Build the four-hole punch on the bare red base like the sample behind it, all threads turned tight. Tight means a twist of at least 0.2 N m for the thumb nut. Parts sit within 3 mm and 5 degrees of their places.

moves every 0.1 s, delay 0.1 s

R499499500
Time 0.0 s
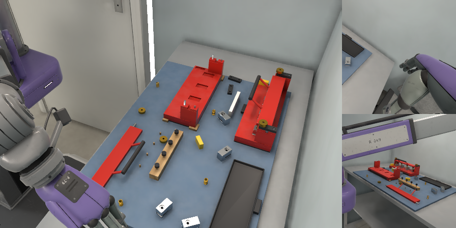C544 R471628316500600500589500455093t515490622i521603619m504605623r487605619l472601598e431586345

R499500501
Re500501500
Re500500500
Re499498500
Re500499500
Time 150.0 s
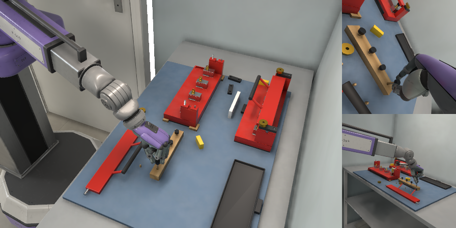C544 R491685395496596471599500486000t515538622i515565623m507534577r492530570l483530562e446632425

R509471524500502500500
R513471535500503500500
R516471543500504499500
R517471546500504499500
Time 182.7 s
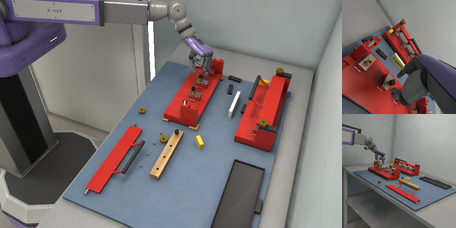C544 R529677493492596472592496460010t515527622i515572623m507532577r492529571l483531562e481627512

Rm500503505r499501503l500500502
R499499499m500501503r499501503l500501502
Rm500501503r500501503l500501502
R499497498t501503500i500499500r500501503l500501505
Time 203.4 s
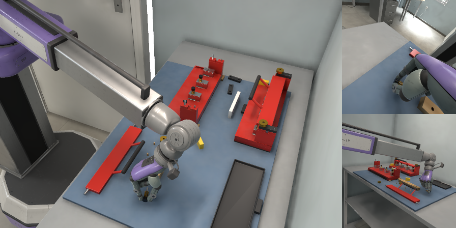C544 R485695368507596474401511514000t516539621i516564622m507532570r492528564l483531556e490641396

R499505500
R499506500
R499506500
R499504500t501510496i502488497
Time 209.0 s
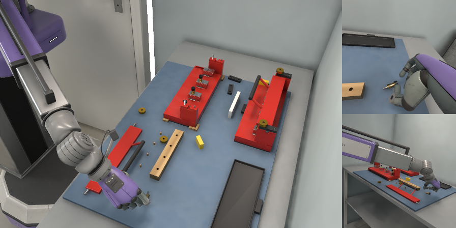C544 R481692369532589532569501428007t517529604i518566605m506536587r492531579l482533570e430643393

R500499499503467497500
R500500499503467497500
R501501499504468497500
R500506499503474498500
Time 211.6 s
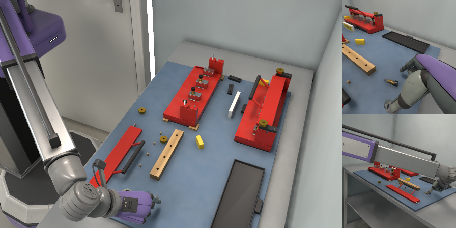C544 R482694366502585553599505489048t515501622i515594621m506536587r492531578l482533570e440647361

R503498493500500504500t500509499i500490501
R501500498t500507500i500489501
Rt500506500i500490500
Rt500505500i500489500
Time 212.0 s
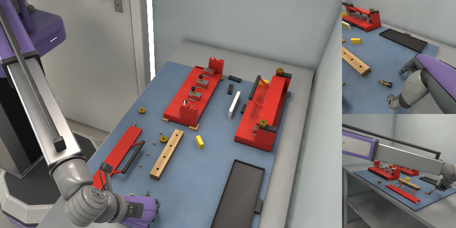C544 R484692362496584554599512489030t515513622i515581623m506536587r492531578l482533570e445644356

Rt500505500i500489500
Rt500505500i500496500
Rt500507500i500497500
R499498500500499500500t500507500i500497500
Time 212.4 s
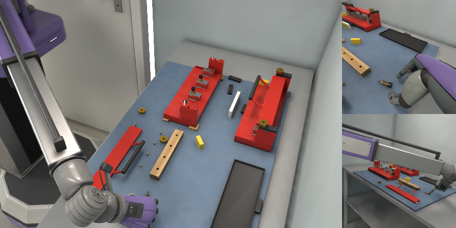C544 R484693362496584554599512489019t515519622i515571623m506536587r492531578l482533570e445644356

Rt500501500i500498500
Rt501508498i501488498m500500498r500500498l501499499
Rt500501500i500499500m500501500r499500500l500500501
R500499501t500503500m500500501
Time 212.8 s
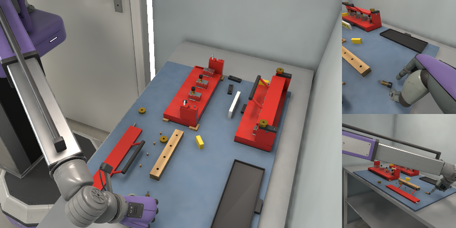C544 R484692362495584554599512490008t516526621i516563622m506536586r492531578l482532569e445644356

Rt500510497i501491498m500499499r500499498l501500500
Rt499500500i500502500m500500501r501500500l501500501
R499499501500501500500t499499501m500501500
Rt500496502m500501501
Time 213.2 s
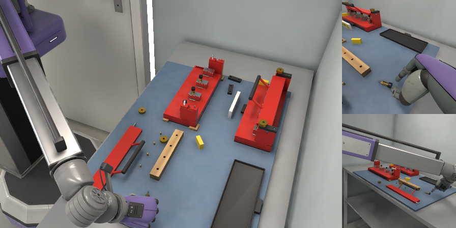C544 R484692362495584554599512490004t515530621i516562622m506536587r492531578l482532570e445644356

Rr499500500
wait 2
R499503503r500500499
R499507506
R500511509
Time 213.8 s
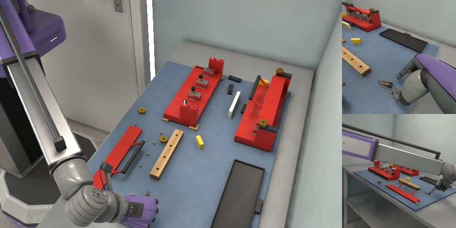C544 R484693362496584554599512489009t515528622i516567623m506537587r491531579l482532571e445645356

R500513511
R499511510
R499507507
hold
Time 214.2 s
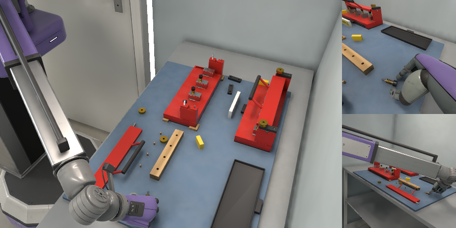C544 R484698366496584554599512489009t515528622i516567623m506537587r491532579l482532571e444649360

R500501502
hold
Ri499501500
hold
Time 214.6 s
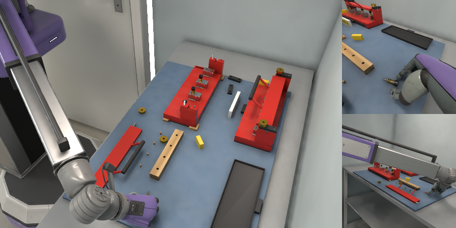C544 R484698367496584554599512489009t515528622i516566623m506537587r491532579l482532571e444650361

R499501501
Rt500503500
R499500501500499500500t500505500i500499500
Rt500505500
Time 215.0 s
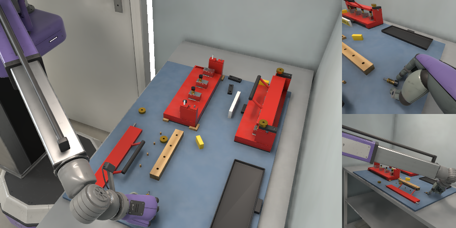C544 R484698367496584554599512489008t515528622i515566622m506537587r491532579l482532571e444650361

Rt500505500
Rt500504500
Rt499504500i500498500
Rt499504500
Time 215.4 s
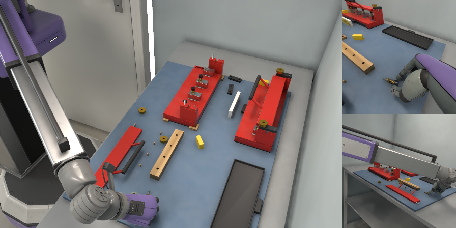C544 R484698367496584553599511489002t515534622i515566623m506537587r491532579l482532571e444650360

Rt500504500
Rt500504500i500496500
Rt500499500i501495499
Rt500502499i500497500m500499499
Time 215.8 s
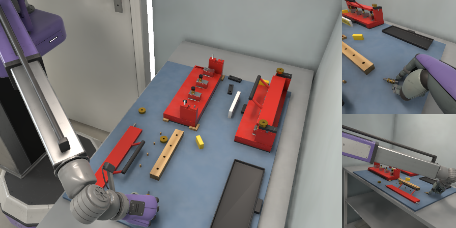C544 R484699367496584553599512489000t515538622i515565623m506537587r491532579l482532571e445650361

Rt501508497i501494499m500499497r500499497l501500498
Rt502513495i501490498m500498496r500499496l501499496
Rt502513495i502489498m500498496r500499496l502499496
Rt501510496i501490498m500498496r500499496l502499496
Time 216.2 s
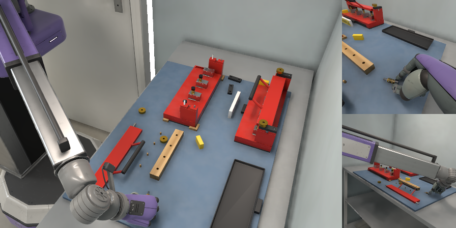C544 R484699367496584554599512490000t515539622i516564622m506536585r491531577l482532569e445650361

Rt501505498i501495499m500498496r500499496l502500496
R499498501i500496499m500498496r500499496l501499496
R499495501m501499496r500499496l500500497
R499490503502503497500m501499496r500499496
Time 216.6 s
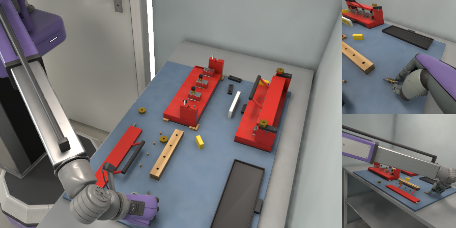C544 R484699367496584554599512490000t515538622i516563622m506534581r492530573l484531563e445650361

R499485506505507495500
R499485515506512493500m500500498r500500497
R500489524505516493500
R500493532503517494500
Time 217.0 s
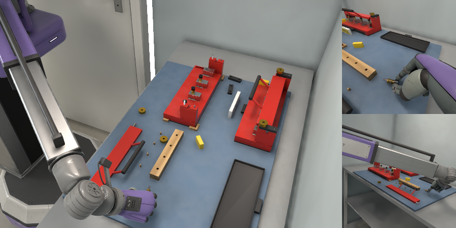C544 R484694370505581558598507481000t515538622i516563622m507533577r492529570l483531561e440648364

R500496535502517495500
R501498531501515496500
R501499523500511497500
R500499513500506499500
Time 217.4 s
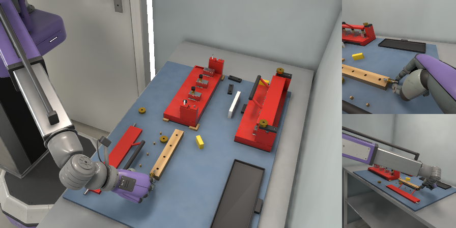C544 R485692383525578557591501459000t515538622i516563622m507533576r492529569l483531561e433649383

hold
hold
hold
hold
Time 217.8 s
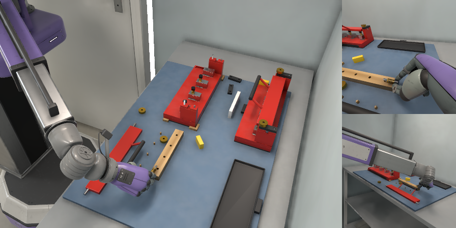C544 R485692386528578555589500454000t515538622i516563622m507533576r492529569l483531561e431649388

R501498499496500501500
R503497499492500504500
R503495500489500506500
R501493502487500507500
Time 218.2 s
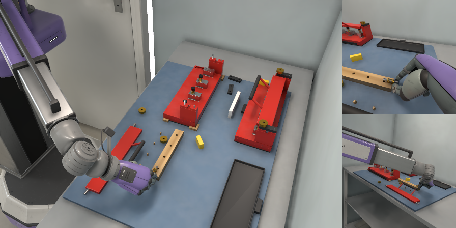C544 R486692385526583550589500454000t515538622i516563622m507533576r492529569l483531561e432647390

R501492504485500508500
R502492506483500509500
R503491506481500509500
R503491507479500510500
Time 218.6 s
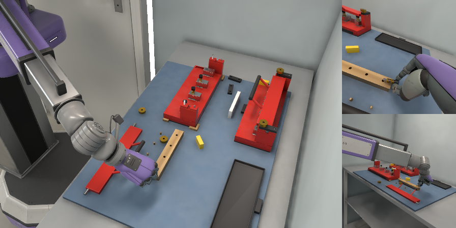C544 R487689386515594530589500454000t515538622i516563622m507533576r492529569l483531561e436640398

R503492508478500511500
R504492509478500512500t501507497i501495499m500500499
R504493510477500512500t501509497i501494499m500500498r500500497l501500500
R505494510477500512500i501491498m500499497l501500499
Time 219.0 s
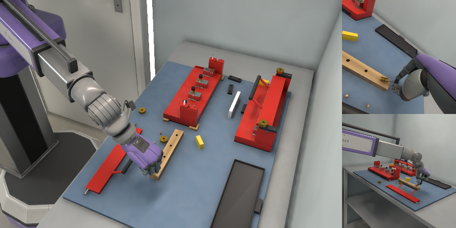C544 R488687388500600500589500454000t515539621i516564622m507533576r492529569l483531561e442633412

R505495511477500512500t500510497i501490498m500499496r500500496l501500498
R505496511477500512500t500508497i501491498m500499496r500500496l501500498
R504498511477500512500t501510496i502490498r500500496
R504498510478500512500t502511496i502489498m500500498
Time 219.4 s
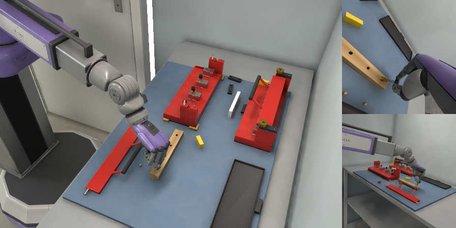C544 R489685391486595472589500454000t515539622i515564622m507533572r492529566l483531558e450632429

R504499509480500511500t501509496i501490498r500500497
R504499508482500510500t501510496i501489497
R503501507484500509500t501510496i501491498
R502501506485500508500t501506498i501495499
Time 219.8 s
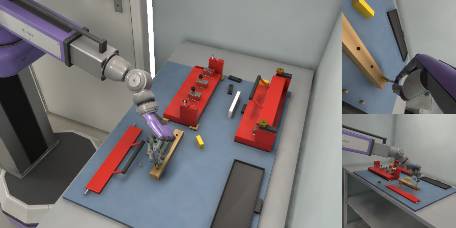C544 R491684394471578445589500454000t515539622i516563622m507533570r492529565l483531557e457637442

R502501505487500506500t501505498i500496499m500500502r499501500l500500502
R502501504490500505500m500500504r499501501l500500504
R501500502494500503500m500500504r499501502
Ri501495499m500501503l501501504
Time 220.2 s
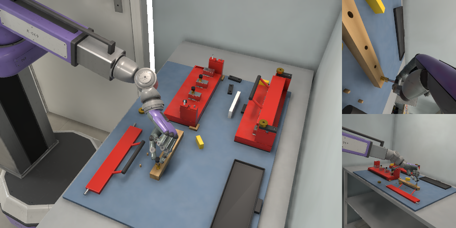C544 R492684396466565433589500454000t515539622i515564622m507533573r492529566l483530559e461642450

hold
hold
hold
hold
